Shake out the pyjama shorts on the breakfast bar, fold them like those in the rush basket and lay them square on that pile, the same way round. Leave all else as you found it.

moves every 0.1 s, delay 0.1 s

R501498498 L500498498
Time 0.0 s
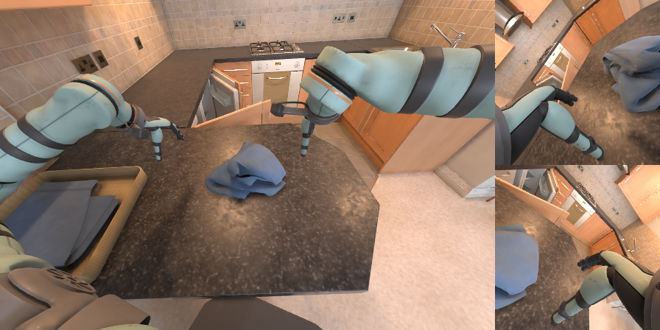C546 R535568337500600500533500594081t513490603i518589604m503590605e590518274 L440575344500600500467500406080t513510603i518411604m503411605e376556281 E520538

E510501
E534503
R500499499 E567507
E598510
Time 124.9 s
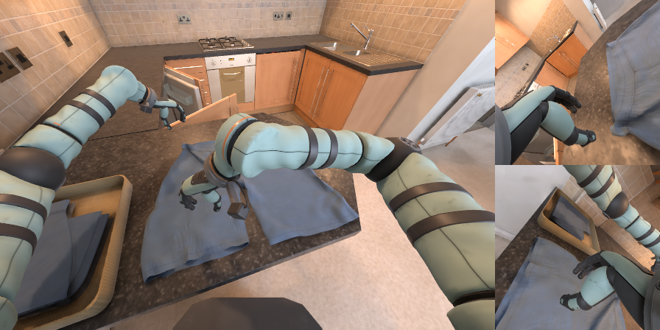C547 R472583295500600500401500515042t513512604i518566605m503567605e564557308 L431587386502600503441504420046t513490605i518431605m503432605e403555296 E500539

R465504483500499501500e463502500 L496502493499503501500
R468503483e466502498 L497502493499503501500
R470504484500499501500e469504497 L497502492499503501500
R472504486e470504495 L497502493499503500500
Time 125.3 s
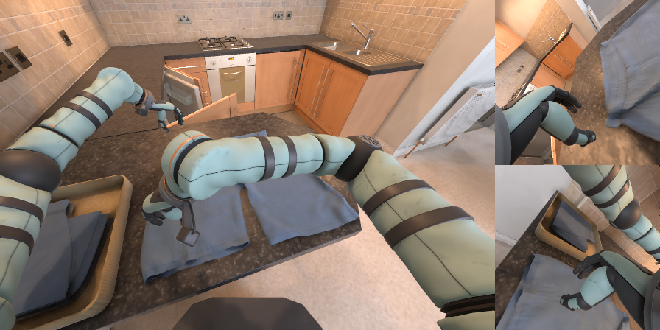C547 R457586287500600500401500513042t513512604i518566605m503567605e548556307 L429589384501600501437502422046t513490605i518431605m503432605e401556295 E500539

R474504487 L497502494499502500500
R476504487500499501500 L498502494499502501500
R478504487 L498502493500502501500
R480503488501499500500 L498501494500502501500
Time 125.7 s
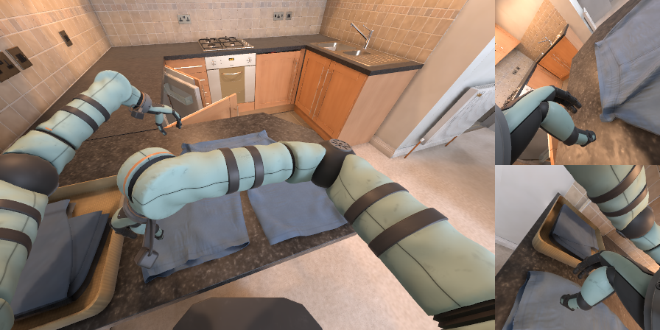C547 R445588282500600500401500512042t513512604i518566605m503567605e537557304 L428591382500600500434501425046t513490605i518431605m503432605e400557294 E500539

R488501492 L499500496
R497499497
hold
hold
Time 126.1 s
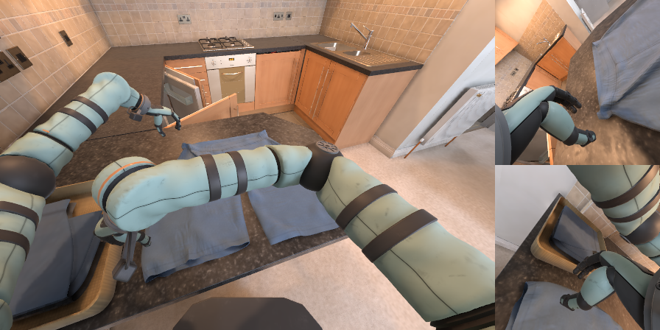C547 R442589281500600500401500511042t513512604i518566605m503567605e534557303 L427592381500600500434500425046t513490605i518431605m503432605e400558294 E500539

hold
hold
L500498498
R502498499
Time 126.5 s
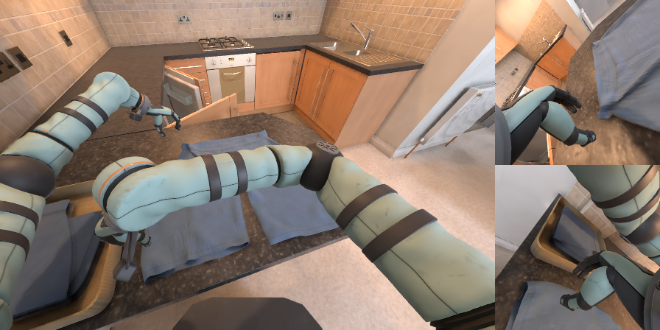C547 R442589280500600500401500511042t513512604i518566605m503567605e533557303 L427592381500600500434500425046t513490605i518431605m503432605e400558293 E500539

hold
hold
hold
R499503496 L505502496500502500500t500498500i500502500m500502500
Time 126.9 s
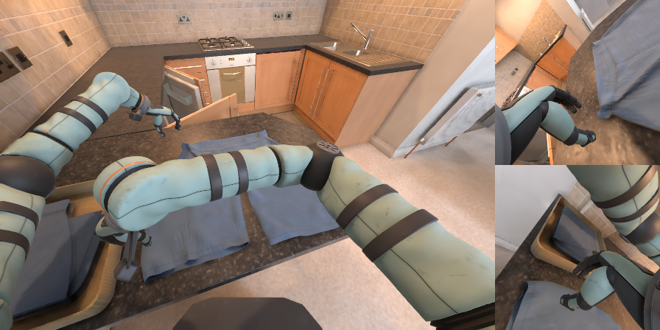C547 R442589281500600500401500511042t513512604i518566605m503567605e534557303 L427592381500600500434500425046t513490605i518431605m503432605e399558293 E500539

R496508494 L509507494500503500500t500494500i500503500
R495511494 L510510493500504500500t500498500i500502500
R495512494 L511512492500505500500
R495515493500499501500 L512514492500506500500
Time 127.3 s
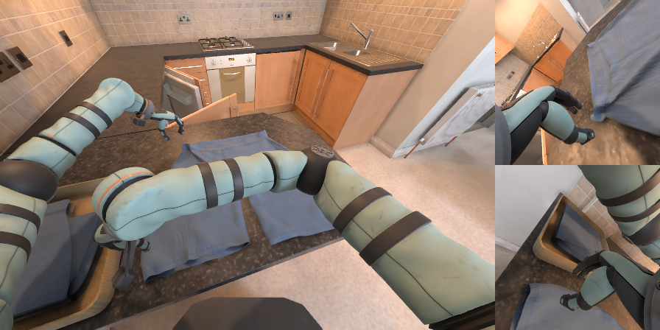C547 R440594278500600500401500511042t513512604i518566605m503567605e531560302 L431596379500600500429500430041t513487605i518433605m503433605e399561293 E500539

R496518493 L510516493500506500500
R498519495500499500500 L508516494500505500500
R499519496 L507515495500503500500
R500517497 L505514497
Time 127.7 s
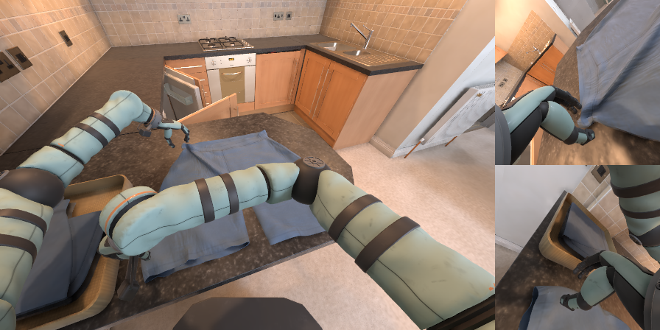C547 R438603276500600500400500510042t513512604i518566605m503567605e530566300 L434604377500600500424500435041t513487605i518433605m503433605e400565292 E500539

R500516497 L503513498500501500500
R500514498e500503500 L502511498
R501511498e501497501 L502507498
R501505499e501498501 L501503498
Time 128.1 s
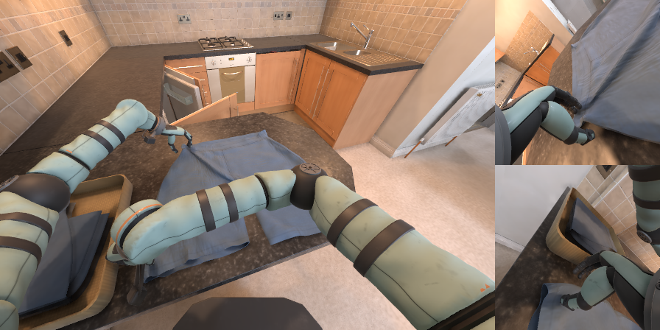C547 R438610276500600500400500510042t513512604i518566605m503567605e530567300 L435610376500600500424500435041t513487605i518433605m503433605e400568292 E500539

hold
hold
L501498499
hold
R501499499 L501499499
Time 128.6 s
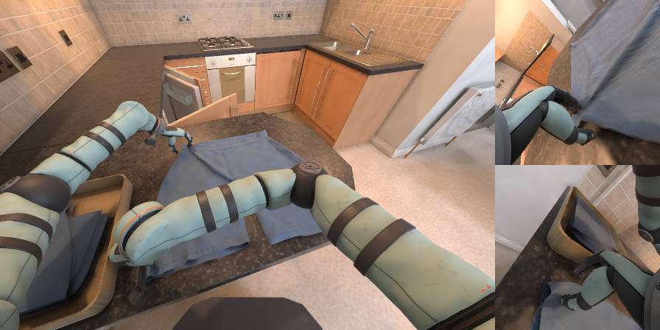C547 R438610276500600500400500510042t513512604i518566605m503567605e530567300 L435610376500600500424500435041t513487605i518433605m503433605e400568292 E500539

R501500499
L501500498
hold
R501499499
